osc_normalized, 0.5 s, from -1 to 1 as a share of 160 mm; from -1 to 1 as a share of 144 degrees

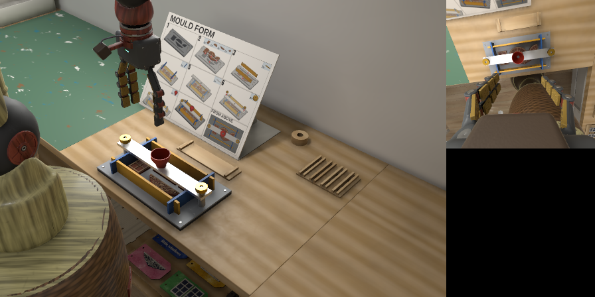R 239 290 242, 0 0 -100, 59 -81 0, 99. Base. Camera 319 -649 834, 8 79 -60, 100 -10 1

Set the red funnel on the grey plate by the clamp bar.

done
